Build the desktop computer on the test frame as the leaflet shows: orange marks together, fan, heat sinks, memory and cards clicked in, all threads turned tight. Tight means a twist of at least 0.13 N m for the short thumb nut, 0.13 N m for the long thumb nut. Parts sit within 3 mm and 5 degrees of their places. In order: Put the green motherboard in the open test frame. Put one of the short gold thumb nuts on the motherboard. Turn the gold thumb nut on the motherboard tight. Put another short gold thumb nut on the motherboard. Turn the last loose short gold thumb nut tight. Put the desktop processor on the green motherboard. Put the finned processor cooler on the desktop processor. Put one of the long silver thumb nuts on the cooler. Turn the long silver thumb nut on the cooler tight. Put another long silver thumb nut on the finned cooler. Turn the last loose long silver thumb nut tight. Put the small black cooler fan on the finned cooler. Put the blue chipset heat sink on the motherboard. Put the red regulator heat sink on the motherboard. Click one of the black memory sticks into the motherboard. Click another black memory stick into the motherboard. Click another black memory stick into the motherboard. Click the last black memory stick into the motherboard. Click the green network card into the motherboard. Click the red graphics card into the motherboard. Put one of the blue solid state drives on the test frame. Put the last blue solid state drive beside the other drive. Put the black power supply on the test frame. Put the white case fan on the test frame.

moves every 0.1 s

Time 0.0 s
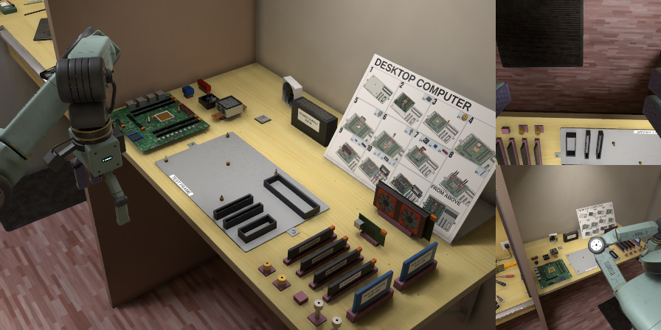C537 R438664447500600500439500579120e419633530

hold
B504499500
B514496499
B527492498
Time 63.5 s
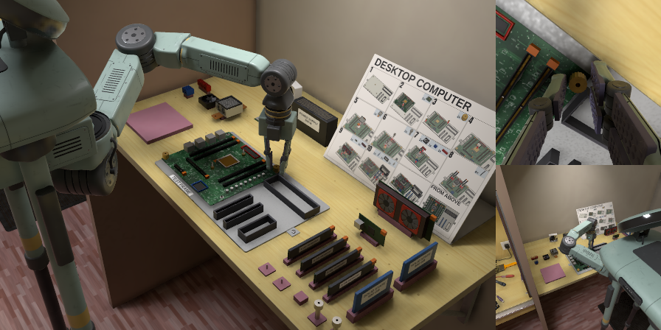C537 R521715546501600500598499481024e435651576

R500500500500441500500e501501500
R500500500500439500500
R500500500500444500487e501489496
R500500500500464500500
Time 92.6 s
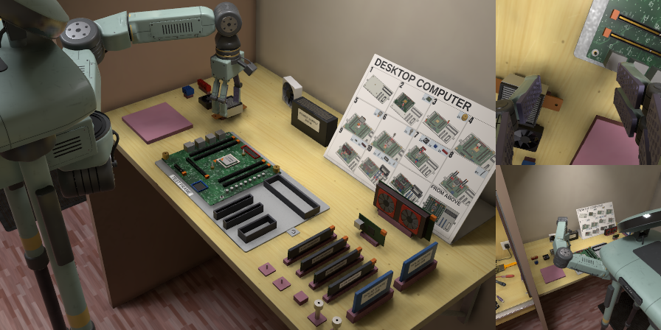C537 R489701598499600500452500412072e402647575

R500495530500457499500e508504503
R499496531501456500500e510500502
R499497531501457501500
R500501530501457500500
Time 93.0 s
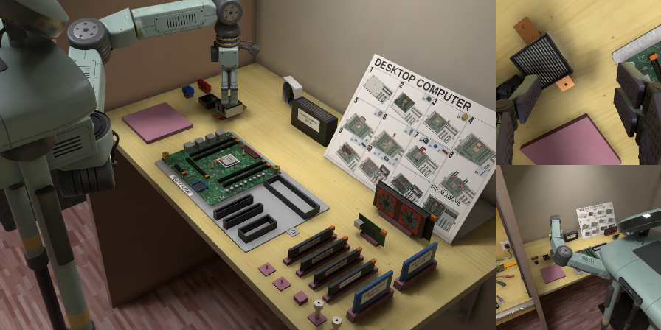C537 R489699610500600500507500400072e407647576

R500506528501460500500
R499513521501471500500
R500518513501482500500
R500513505500492500500
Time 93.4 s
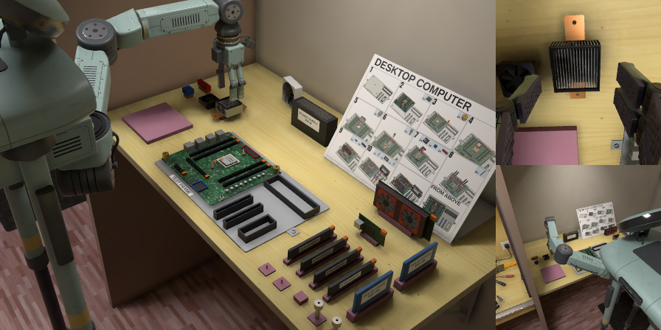C537 R489704621499600500557500418072e410649577

R500504501
hold
R500500500
R500502500
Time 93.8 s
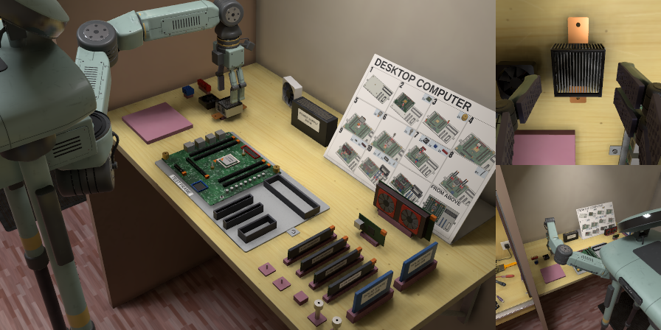C537 R489705621500600500559500419072e410649577

R500510500
R500518500501500499500
R500522500
R499519500500500500475
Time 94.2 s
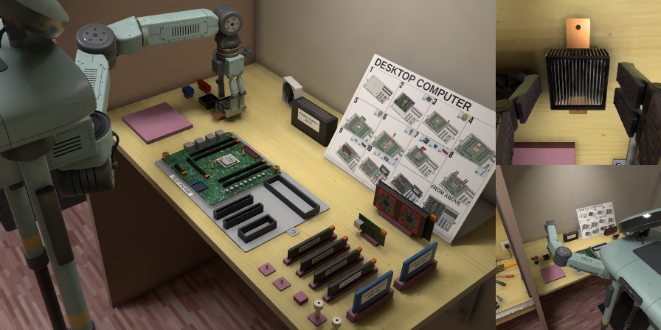C537 R489713621500600500558500419072e409652578

R500512500
hold
R500501500
hold
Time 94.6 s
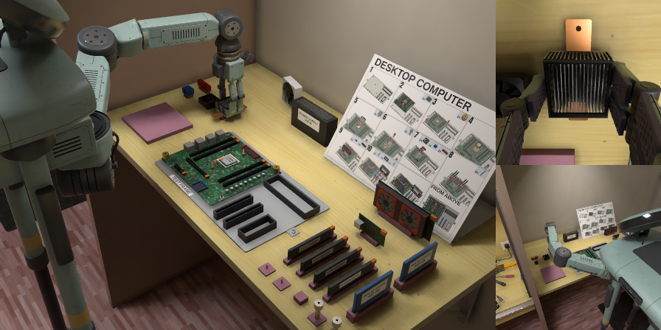C537 R489715621500600500558500419058e409653579

hold
hold
hold
hold
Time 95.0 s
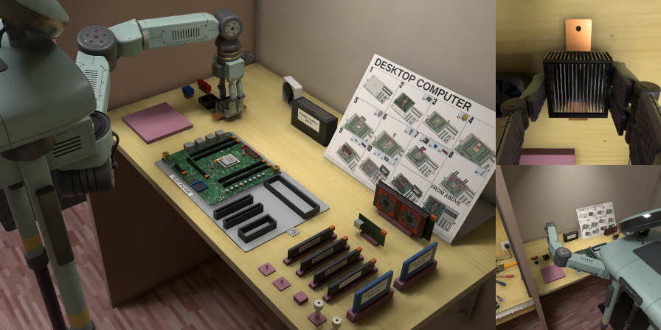C537 R489715621500600500558500419057e409653579

R500487490
R500475478
R501474459e485489494
R501480443e482494495
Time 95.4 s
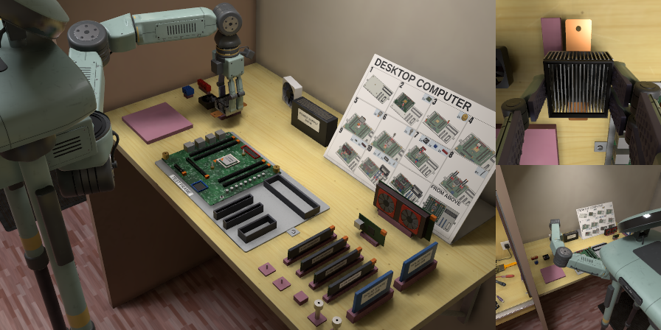C537 R489707609500600501558501419057e405649577

R501487436e483494495
R501490434e487501498
R501493433e492502499
R502494433e497496498
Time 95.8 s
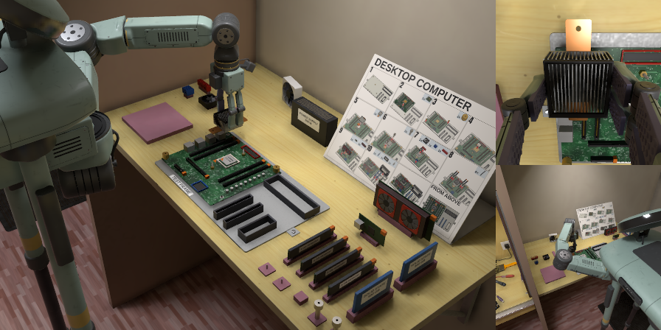C537 R489703580500600501558501419057e399648575

R502496434e501491497
R501501440e506506504
R501510456e507517508
R501517475
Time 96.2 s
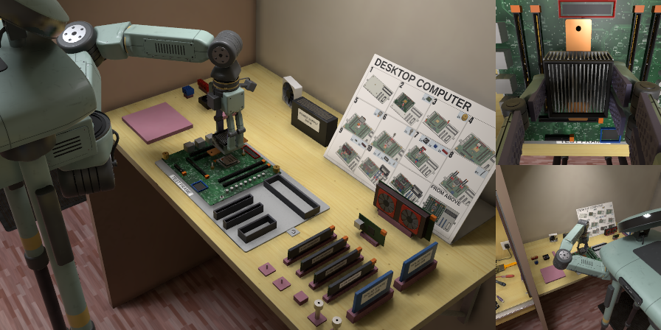C537 R489705558500600501558501419057e401649576

R501513490
hold
R500499499
hold
R500500500
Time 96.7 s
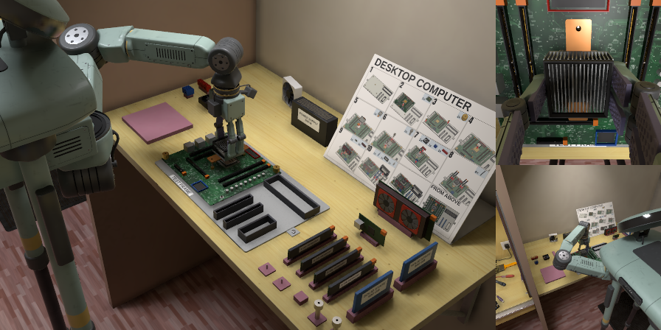C537 R489707557500600500558500419057e401651577

R500501500
R500503500
R500505500
R500505500
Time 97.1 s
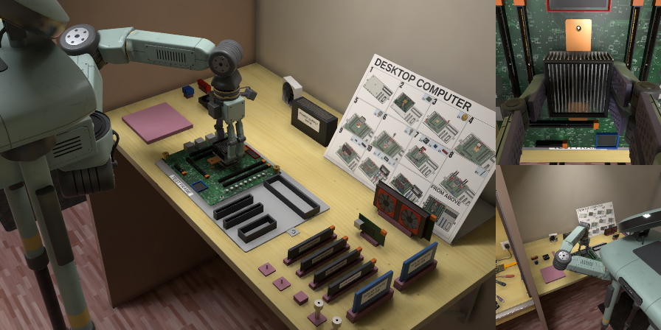C537 R489709557500600500558500419057e401652577

R500505500
R500505500
R500505500
R500505500
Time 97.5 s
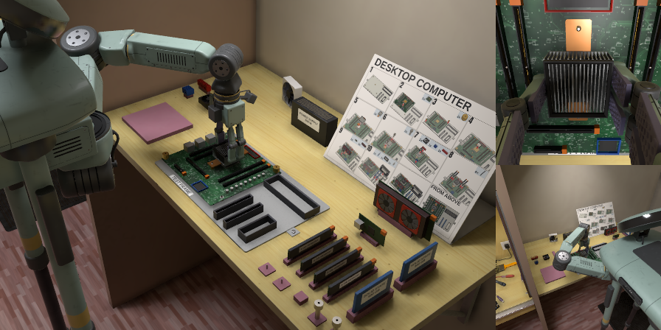C537 R489712557500600500558500419057e401653577

R499505500
R499505500
R500503500
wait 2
R500501500
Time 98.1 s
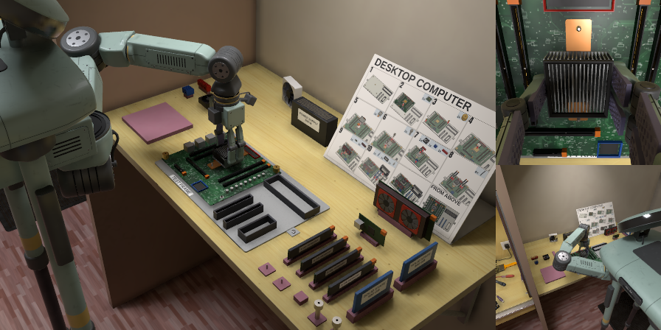C537 R489713557500600500558500419057e401653578

R500501500500500500510
hold
hold
hold
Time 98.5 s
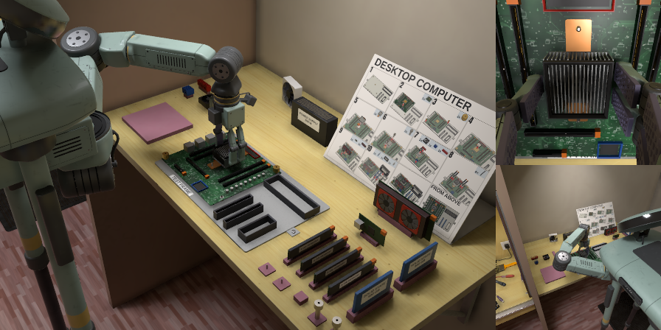C537 R489713557500600500558500419067e401653578

R500498500
R500490500
R501481497500500500463
R505477486500499500500
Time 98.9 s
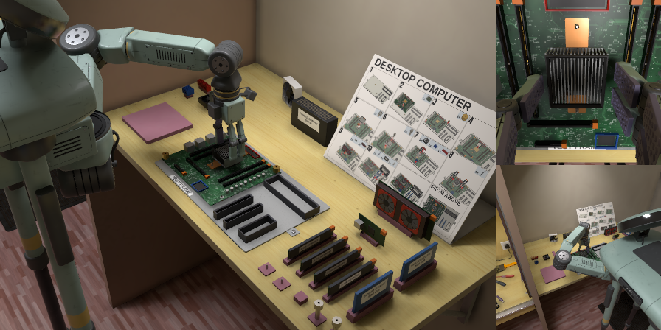C537 R490707556500600500559500419067e401651577

R511477471
R517485456500498500500e531490500
R520492446500498500500e543501504
R522497441500498500500e549496500
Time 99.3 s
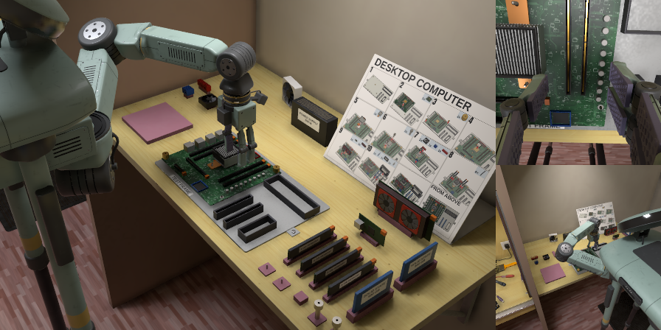C537 R497702536500600501561501421055e414647577

R522498440499498500500e554498497
R522498440499498500500e557502494
R522498440499497500500e559500489
R522498441e561504485
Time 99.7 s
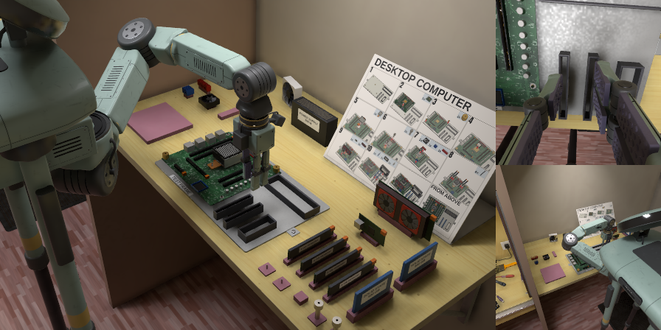C537 R506701510500600501564501423030e438646573

R522498440499498500500e560501479
R522498442499497499500e557501473
R522498442500497499500e557505469
R522498441e554502463
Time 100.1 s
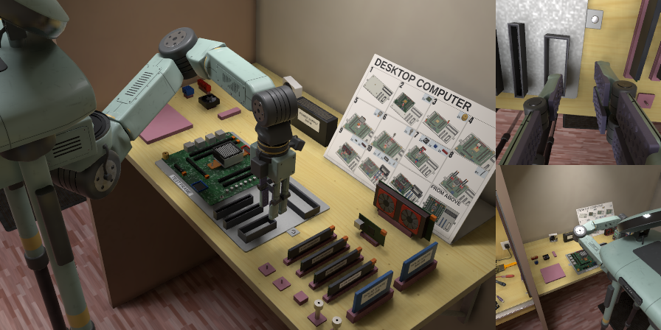C537 R516700484500600501566501425030e465647562

R522498440499498500500e548495458
R522498441499497499500e541492455
R522498441e542503453
R523497440500498499500e542511450
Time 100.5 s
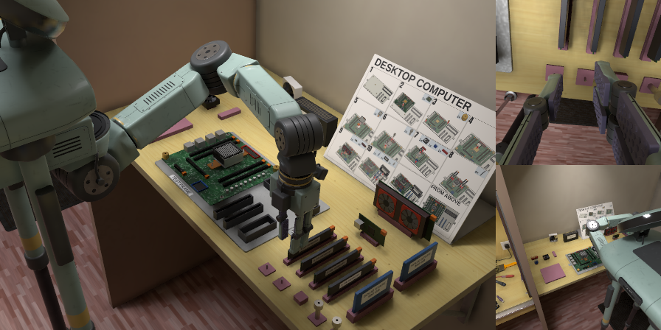C537 R525699458500600501569501427030e485646542

R523498442500498500500e535508448
R522502443499498500500
R521506447499498499500
R515513463
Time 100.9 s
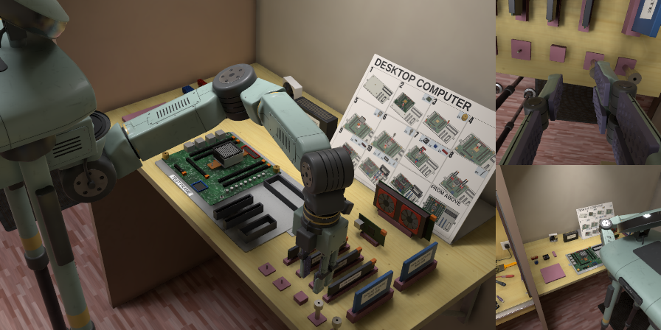C537 R533700434499600501571501430030e497649518

R508519481499499499500
R504514493
hold
hold
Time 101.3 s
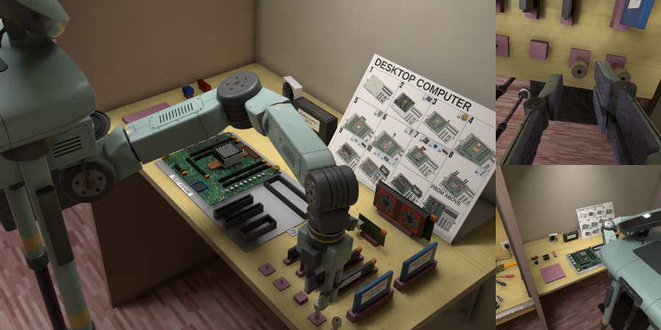C537 R535705431499600500572500430030e500651514

hold
hold
R501508501
R502515501
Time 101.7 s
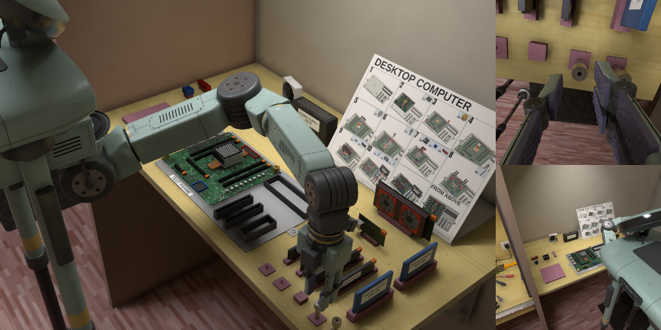C537 R535707431500600500571500430030e500651514

R502517501
R502514501500500500478
R501509500
R500504500
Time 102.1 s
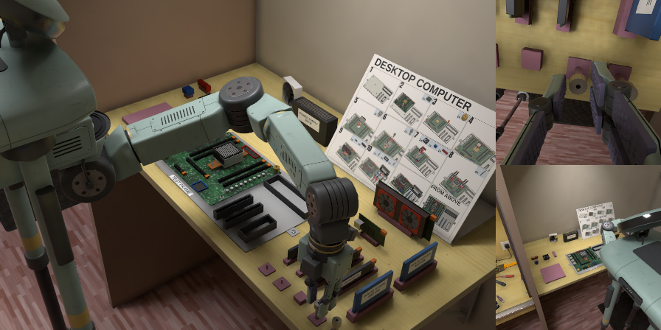C537 R536712431500600500571500430020e500654515

hold
hold
hold
hold
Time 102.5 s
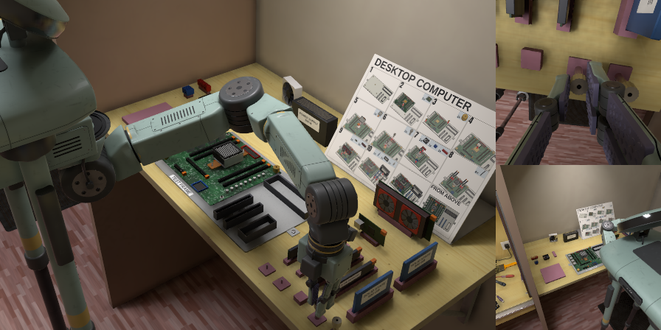C537 R535712431500600500571500430016e500654515

hold
hold
R499489502501499499500
R497478507501497499500
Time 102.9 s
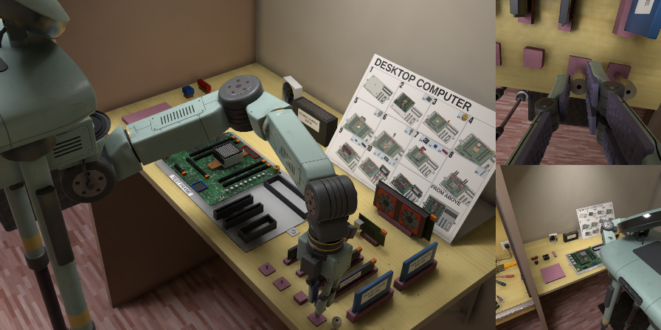C537 R535709432501600500572500431015e500653515

R488476525500491500500
R479480544500484501500
R474488554500480501500e473490553
R471493559500478501500e467493556
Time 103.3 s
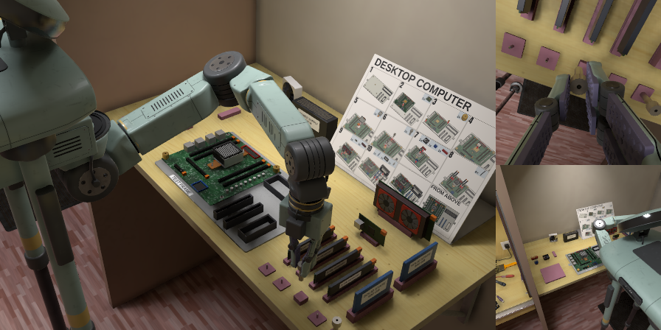C537 R528702447501600500584499446015e492647530

R470496561500478501500e461493555
R471496561500478501500e456493551
R470496560500477501500e451494548
R470496559501477501500e448496544
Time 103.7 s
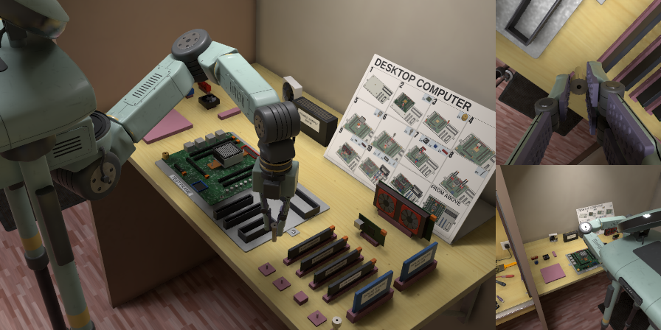C537 R514700476501600499598499481015e473645554

R470496560501478501500
R471497561500478501500
R471497561500477501500
R470496561500477501500e433506527
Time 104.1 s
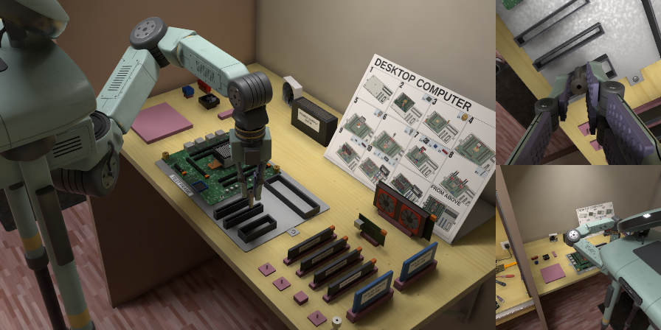C537 R502699502501600500599499514015e447644570

R470496560500478501500e433509521
R470496561500477501500e432509515
R471496560500477501500e435508508
R471497560501478501500e438509503
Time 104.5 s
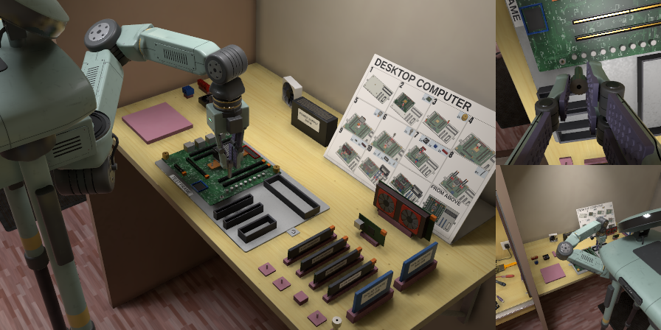C537 R489697528500600499589500546015e418648577

R471500560501478501500e440510499
R473503556501479501500e448511496
R480512541500485500500e463512496
R489518523501492500500e479510498
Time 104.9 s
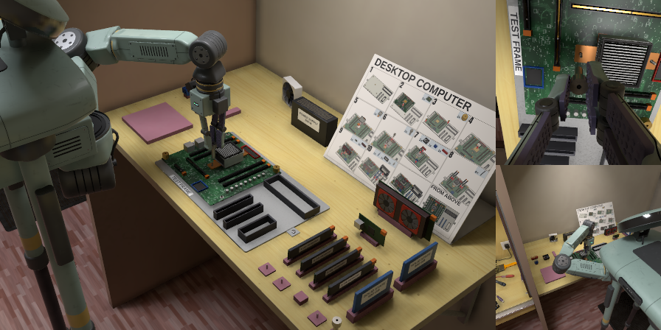C537 R480700548501600499574500567015e396654577

R496514509501497501500e493506500
R499505503
hold
hold
hold
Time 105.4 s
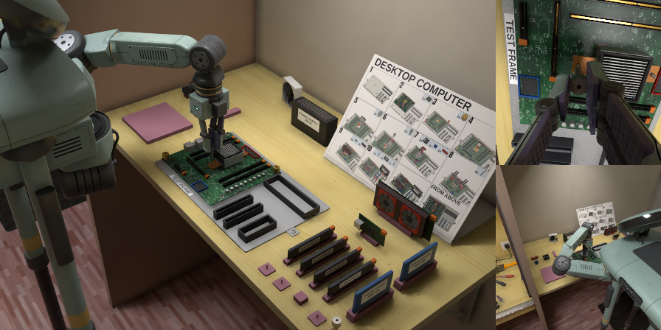C537 R479703550500600500573500568015e394655577

R500502500501500499500
R500504499
R499505499
R500505500
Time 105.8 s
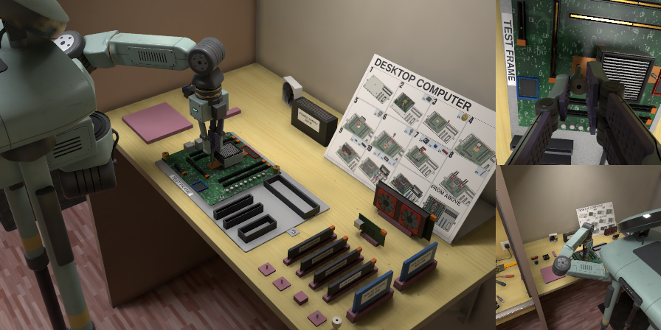C537 R479704549500600501573499568015e394656577

R500505500
R500505500
R500505500
R500505500
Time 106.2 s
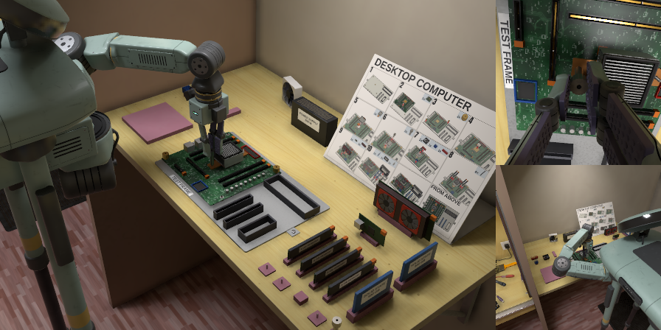C537 R479706549501600501573499568015e393657577

hold
R500502500
hold
hold
R500501500500524500505
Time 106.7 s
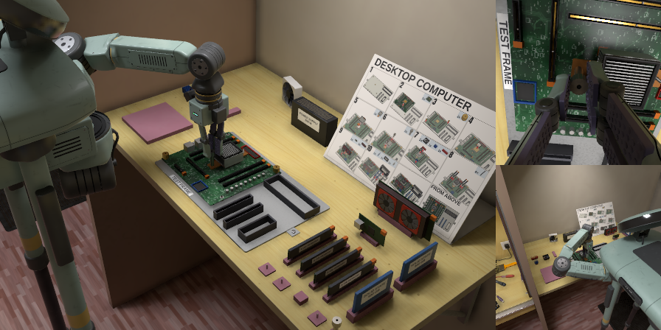C537 R479707549501600501576499565015e393657577

R500501500500549500500
R500501501500560499500e501510502
R500501501500561499500e498503500
R500501501500561500500e499501500
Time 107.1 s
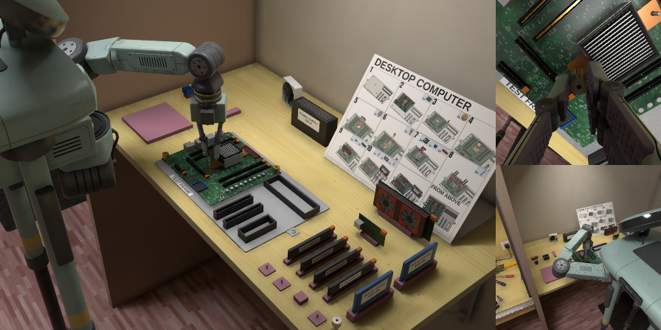C537 R479707550501600500600499495016e394661578

R500501501500561500500e500498499
R500501501500561500500e500500500
R500501501500560500500e500502501
R500501501500560500500e501503501
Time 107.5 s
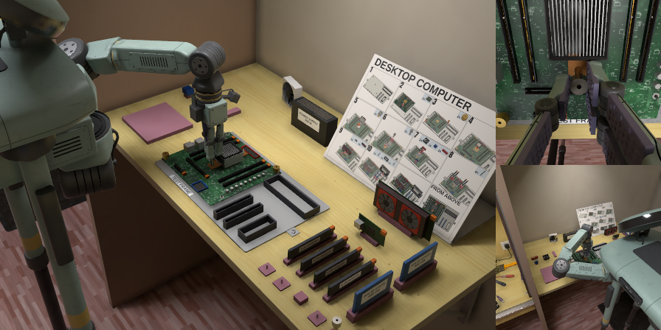C537 R479707550500600499549499413016e394661578

R500501500500559500500e500496499
R501501500500560500500e502501501
R501501500500561500500e501500501
R501501500500561500500e502500501
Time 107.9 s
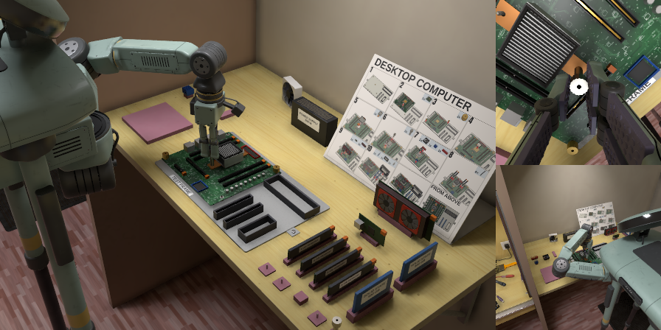C537 R479707550499600499473499404016e395661578

R500501500500560500500e500496499
R500501500500561500500e500502501
R500501500500560500500e501499500
R500501500500560500500e500496499
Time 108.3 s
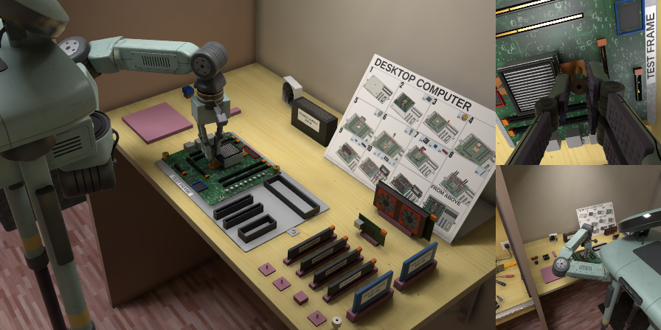C537 R479707550499600500404499471016e395660578

R500501500500560500500e501497499
R500501500500561500500e501500500
R500501500500562500500e500500500
R500501500500561500500e501501500
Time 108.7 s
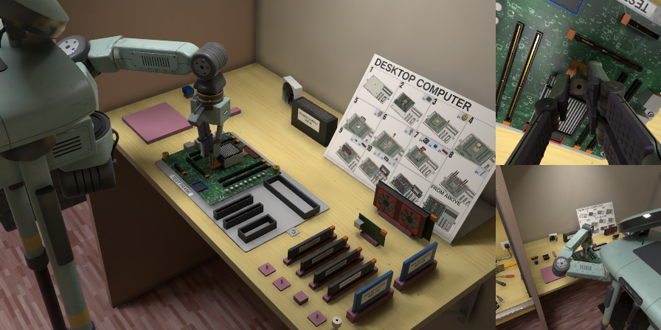C537 R479707549499600501418499558016e395659578

R500501500500560500500e498503501
R500501500500559500500
R500501500500557500510
R500501500500537500508
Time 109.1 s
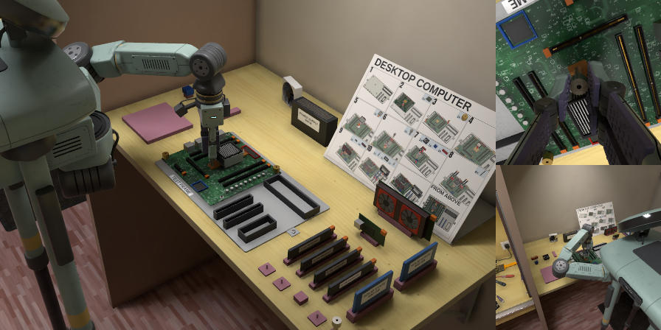C537 R479707549500600501486499599019e396664579

hold
hold
R500500500500496500500
R500500501500475500500e496488497
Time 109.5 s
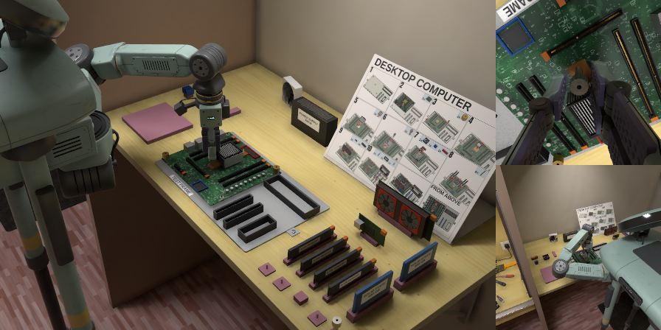C537 R479707549500600501484499599024e397666580

R500500501500452500500
R500499500500443500500
R500499500500441500500e493474492
R499500500500439500500
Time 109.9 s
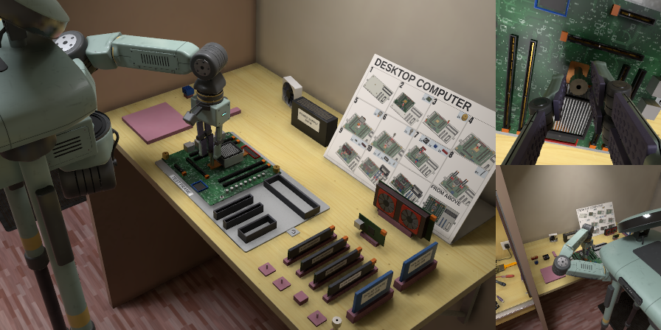C537 R479707550499600501416498553024e395656577

R500500500500439500500
R500500500500440500500e496487495
R500500501500440500500e497491496
R500500500500440499500e498500499
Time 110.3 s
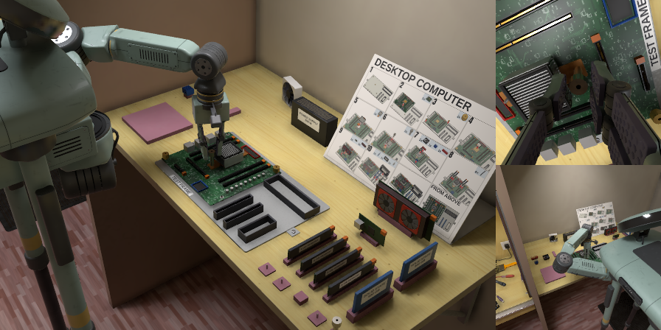C537 R479707550499600500405499467024e393648574

R500500500500439500500e498501500
R500500500500440500500e498501500
R500500500500439500500e499501500
R500500500500439500500e498498499
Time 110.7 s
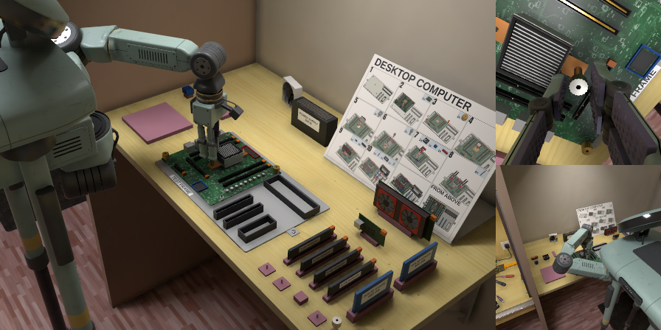C537 R479707550500600499467499406024e392649574

R500500500500440500500e498501500
R500500500500440500500e498499499
R500500500500439500500e499501500
R500500500500439500500e499500500
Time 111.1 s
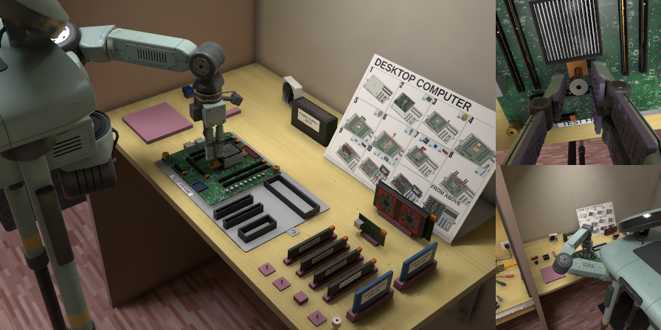C537 R479707550500600499543499410024e392648574

R500500500500441500500e499499499
R500500500500440500500e500503501
R500500500500439500500e500503501
R500500500500440500500e500499500
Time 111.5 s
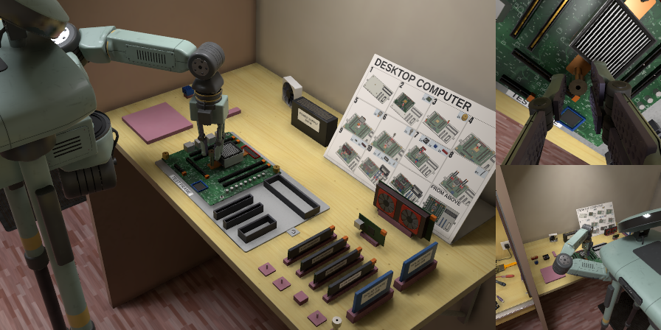C537 R479707550501600500597499477024e391649574

R500500500500440500500e500500500
R500500500500439500500e500495498
R500500500500444500487
R500500500500466500500
